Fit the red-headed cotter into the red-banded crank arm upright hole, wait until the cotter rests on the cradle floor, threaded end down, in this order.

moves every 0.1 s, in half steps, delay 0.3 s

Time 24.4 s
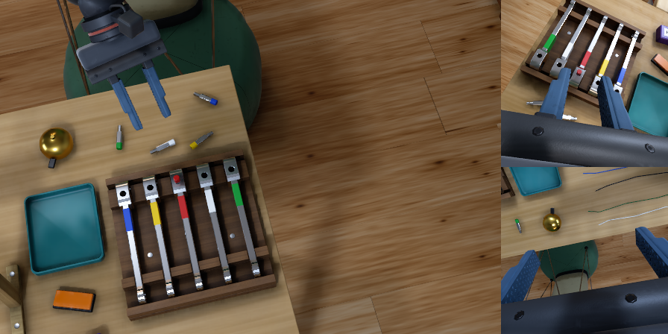C563 R385700381500600500403500478110e276699406 L454726385533568435411500455032e537616442

hold
hold
hold
hold
hold
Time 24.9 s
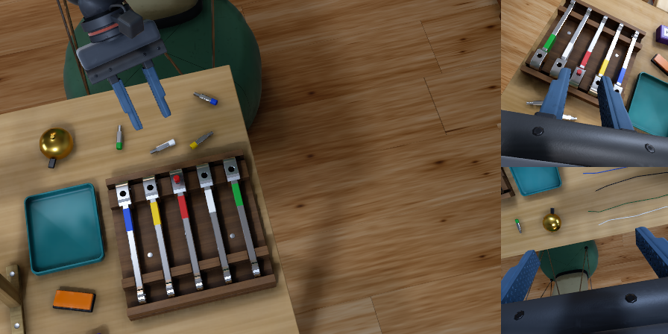C563 R385700381500600500403500478110e276699406 L454726385533568435411500455032e537616442

done
